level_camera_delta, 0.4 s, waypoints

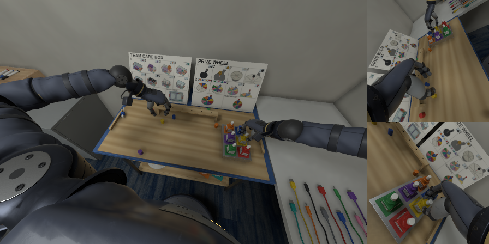R 312 529 316, 0 100 0, -26 0 97, 17, tips 14 31 124, 24 62 125, 7 63 125, -10 43 56, -22 42 51. L -109 433 384, 0 100 0, -98 0 -21, 34, tips 15 -22 125, 23 -71 125, 6 -71 126, -10 -40 66, -22 -39 60. Base. Head 23 53. Camera 625, 0 79 61, 100 0 0

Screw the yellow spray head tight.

R500500500500521500485t504523492i498488496m499489495r500500500l501499500 L500500500500500500499t500499500m500501500r500500499l500500500 B500500500
